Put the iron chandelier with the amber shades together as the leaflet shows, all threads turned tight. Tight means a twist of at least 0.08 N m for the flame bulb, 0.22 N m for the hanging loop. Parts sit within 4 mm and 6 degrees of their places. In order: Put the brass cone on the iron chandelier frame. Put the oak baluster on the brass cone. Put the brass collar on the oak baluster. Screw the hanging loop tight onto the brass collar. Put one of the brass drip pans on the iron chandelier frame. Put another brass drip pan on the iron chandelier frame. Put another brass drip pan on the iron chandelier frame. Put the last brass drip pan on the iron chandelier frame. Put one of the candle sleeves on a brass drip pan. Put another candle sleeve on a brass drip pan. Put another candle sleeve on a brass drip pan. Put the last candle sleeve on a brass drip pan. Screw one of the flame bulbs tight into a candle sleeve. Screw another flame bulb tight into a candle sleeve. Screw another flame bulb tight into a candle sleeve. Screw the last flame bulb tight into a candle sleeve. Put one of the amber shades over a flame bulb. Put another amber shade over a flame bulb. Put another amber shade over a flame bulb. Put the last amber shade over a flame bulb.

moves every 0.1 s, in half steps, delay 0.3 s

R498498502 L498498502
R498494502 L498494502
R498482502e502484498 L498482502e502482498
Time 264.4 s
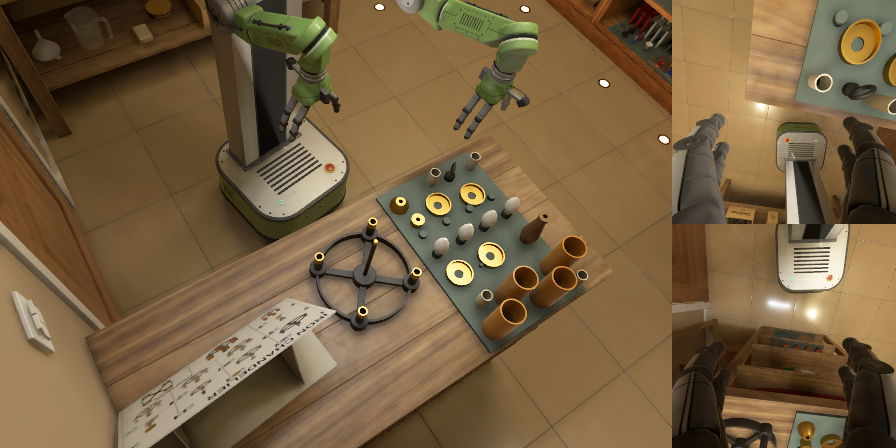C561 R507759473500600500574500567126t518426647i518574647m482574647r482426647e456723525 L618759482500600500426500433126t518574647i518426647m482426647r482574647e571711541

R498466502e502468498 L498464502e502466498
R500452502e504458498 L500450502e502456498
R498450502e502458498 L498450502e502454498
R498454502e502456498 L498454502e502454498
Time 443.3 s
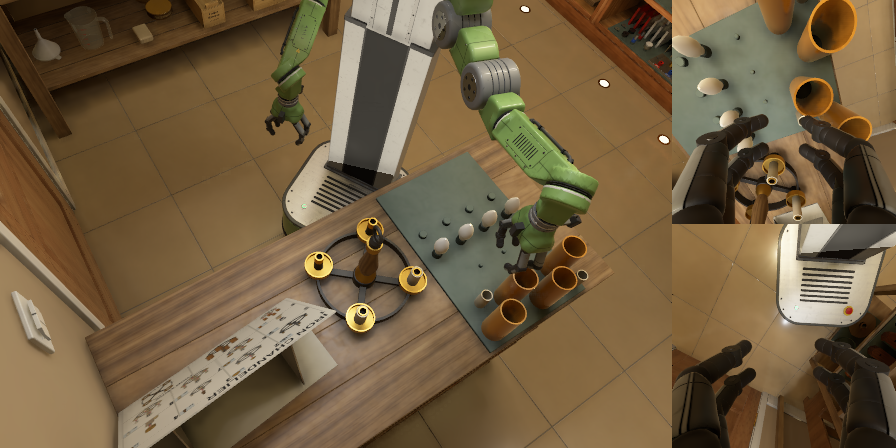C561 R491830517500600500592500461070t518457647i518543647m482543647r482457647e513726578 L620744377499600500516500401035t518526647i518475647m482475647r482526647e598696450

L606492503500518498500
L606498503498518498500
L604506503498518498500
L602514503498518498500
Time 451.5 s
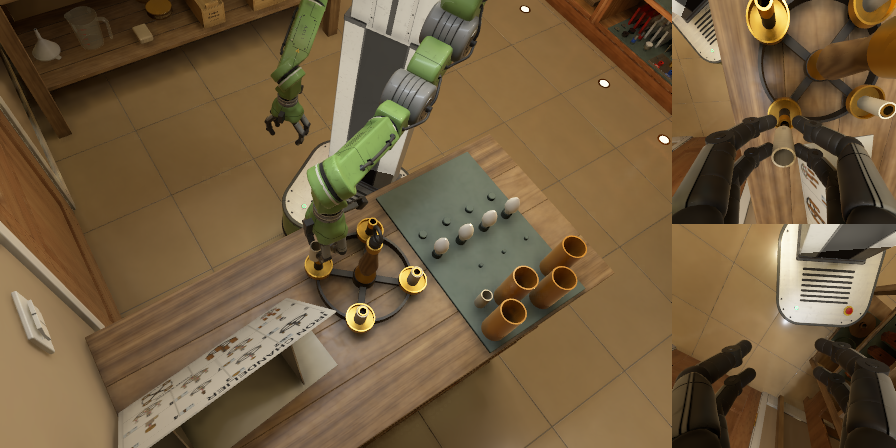C561 R491830517500600500592500461070t518457647i518543647m482543647r482457647e512726578 L516757384500600500546500411016t518516647i518484646m482482647r482518647e557707448

Lm500529487
Lr500471486
L504500504
L508502504m500530486
L510504506r500470486
L508504506
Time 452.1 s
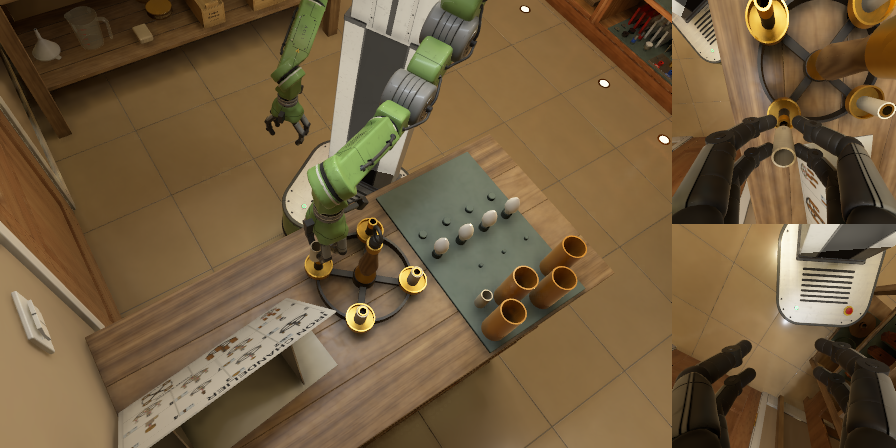C561 R491830517500600500592500461070t518457647i518543647m482543647r482457647e512726578 L516756384500600500546500411016t518516647i518484646m482482647r482518647e557707448

L508506506r500470485
L508506504m500531485r500469485
L504506504
L502506502
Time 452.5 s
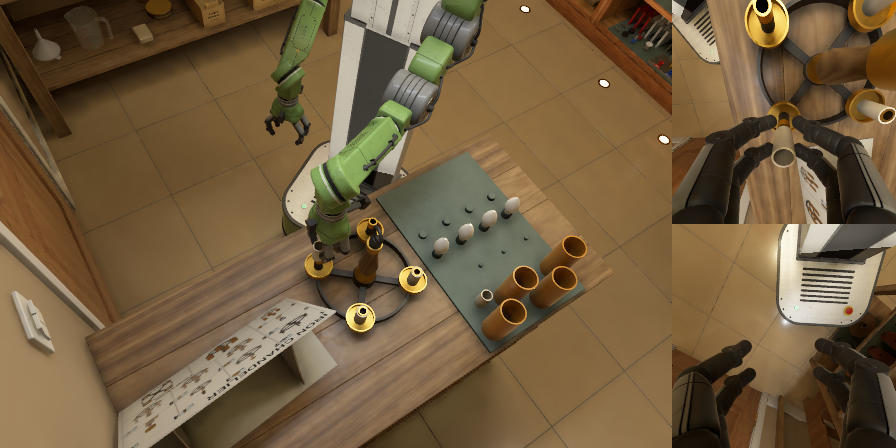C561 R491830517500600500592500461070t518457647i518543647m482543647r482457647e512726578 L518757384500600500546500411016t518516647i518484646m482482647r482518647e558708449

L502508502m500532484r500469484
L502508502r500468484
L500504502
Lm500533484
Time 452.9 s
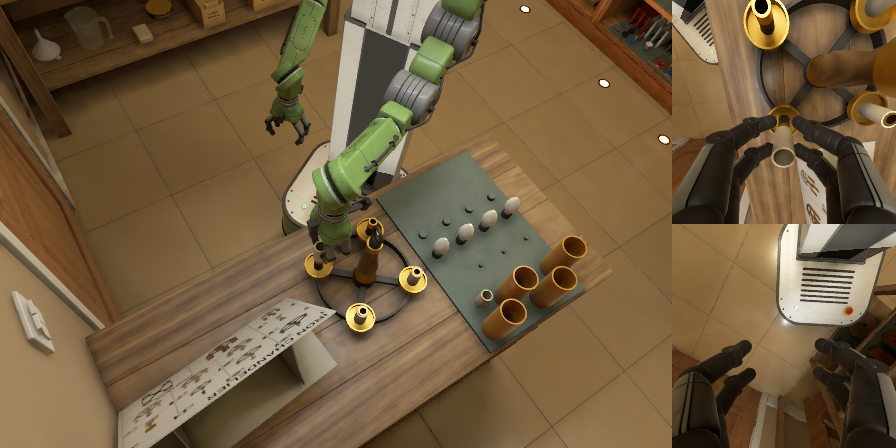C561 R491830517500600500592500461070t518457647i518543647m482543647r482457647e512726578 L519759385500600500546500411016t518516647i518484646m482482647r482518647e559709449

hold
Lm500533483r500467483
L502502502m500534483
L502516502
L502534502
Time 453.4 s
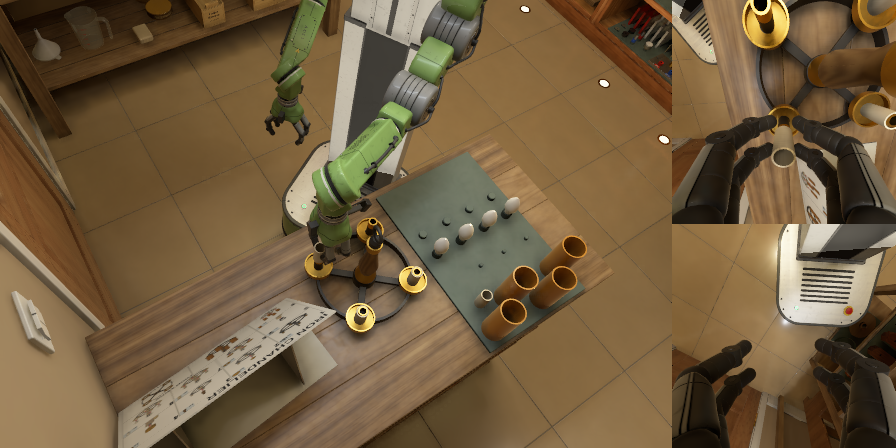C561 R491830517500600500592500461070t518457647i518543647m482543647r482457647e512726578 L519760385500600500546500411016t518516647i518484646m482482647r482518647e559710449

L502540500m500534482r500466482
L500538500498500500500m500535482
L500532502
L502524504t500503500i500497501m500532483r500469483
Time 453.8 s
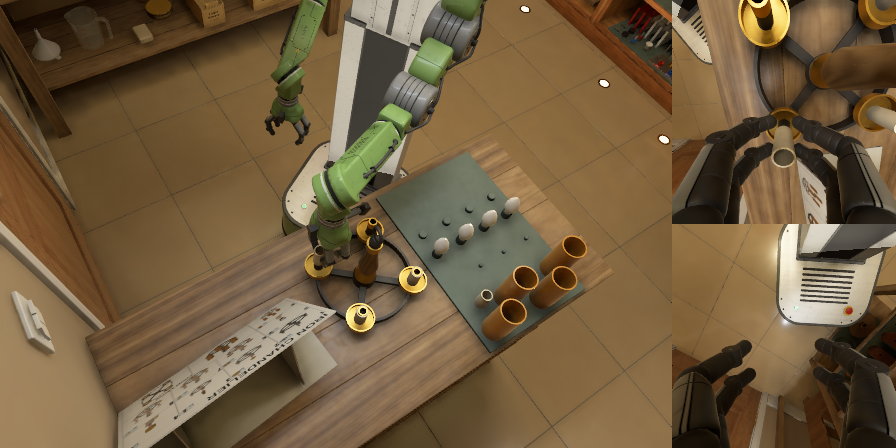C561 R491830517500600500592500461070t518457647i518543647m482543647r482457647e512726578 L519765385500600500546500411016t518516647i518484646m482482647r482518647e559711450

L502512502500500500500t500508500i500491501m500527485r500474485
L502502502t500508500m500526485r500475485
Li500494500m500524486r500476486
Lm500523487r500477488
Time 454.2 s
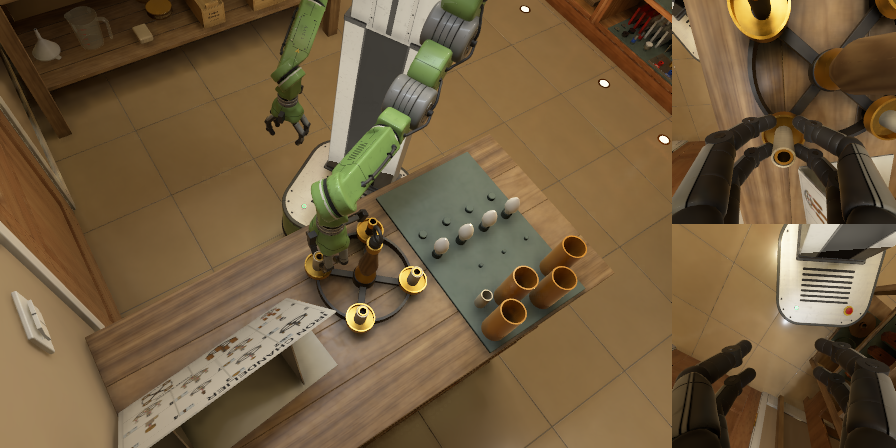C561 R491830517500600500592500461070t518457647i518543647m482543647r482457647e512726578 L519771385501600499546499411017t518517647i518484646m482482647r482518647e560713450

Lm500522488r500478489
Lm500521489r500480490
Lm500520491r500480491
Lm500519492r500481492
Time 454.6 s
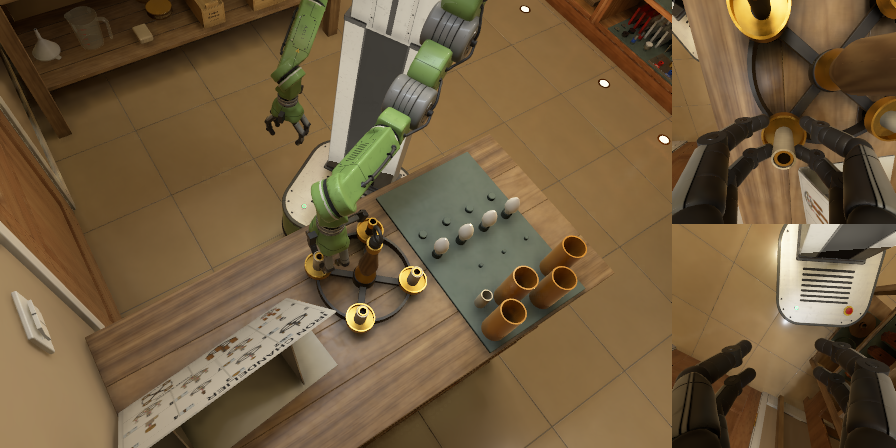C561 R491830517500600500592500461070t518457647i518543647m482543647r482457647e512726578 L519772385501600499546499411033t518524647i518476647m482482644r482518644e560713450

Lm500518493r500482493
Lm500517494r500483493
Lt500502500i500498500m500513495r500486495
Lm500512496r500488496
Lt500502500i500498500m500510496r500490496
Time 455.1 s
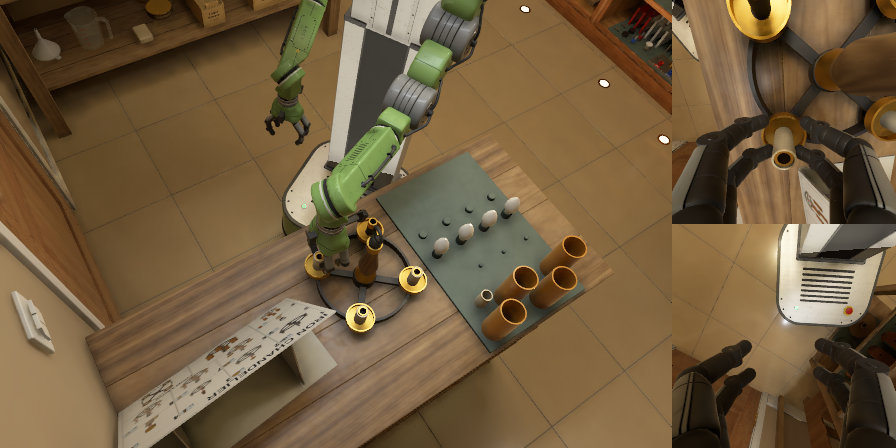C561 R491830517500600500592500461070t518457647i518543647m482543647r482457647e512726578 L519772385501600499546499411033t518524647i518475647m482482644r482519644e560713450

Lm500509497r500491497
Lm500507498r500492498
Lm500506498r500494498
Lm500505499r500495499
Lm500503499r500496499
Lm500502500r500498500
Lt500502500i500498500m500499500r500501500
Lt500503500i500497500m500496501r500503500
Lm500495501r500505501
Lm500493501r500506501
